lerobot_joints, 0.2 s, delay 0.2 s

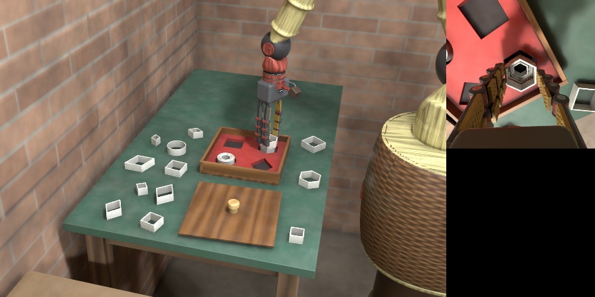R joints 16 17 42 97 0 24 7, 501 -136 867, 0 0 -100, -39 -92 0, 48. Torso joints 281. Base. Camera 154 1202 1601, 30 -81 -50, -93 -36 2
{"j1.pos": 16.1, "j2.pos": 17.0, "j3.pos": 41.8, "j4.pos": 96.9, "j5.pos": -0.3, "j6.pos": 24.4, "j7.pos": 6.8, "grip.pos": 36, "t1.pos": 280.8, "forward.pos": 0.0, "left.pos": 0.0, "turn_left.pos": 0.0}

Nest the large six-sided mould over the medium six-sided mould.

{"j1.pos": 16.1, "j2.pos": 18.1, "j3.pos": 42.1, "j4.pos": 96.2, "j5.pos": -0.3, "j6.pos": 23.5, "j7.pos": 6.9, "grip.pos": 31, "t1.pos": 280.8, "forward.pos": 0.2, "left.pos": 0.0, "turn_left.pos": 0.0}
